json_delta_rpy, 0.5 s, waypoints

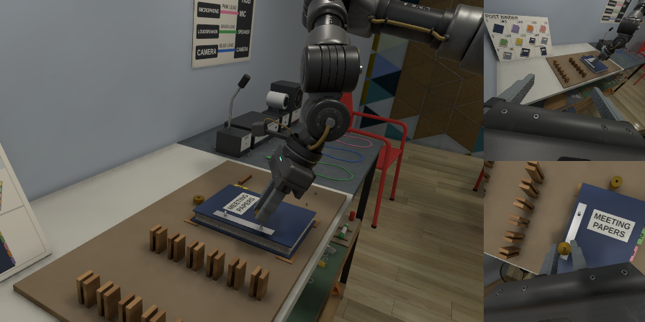R 489 -148 82, 40 10 -91, 25 -97 0, 24. L 356 376 309, 62 -70 -37, -77 -64 -7, 110. Base. Camera 448 435 419, 14 -91 -38, -98 -19 9

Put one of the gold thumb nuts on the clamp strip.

{"right": {"position": {"x": -2.9, "y": -0.9, "z": -5.1}, "rotation": {"roll": 0.0, "pitch": 0.0, "yaw": 0.5}, "grip": 0.00}, "left": {"position": {"x": 0.5, "y": 0.9, "z": -1.1}, "rotation": {"roll": 0.0, "pitch": 0.1, "yaw": 0.0}}}
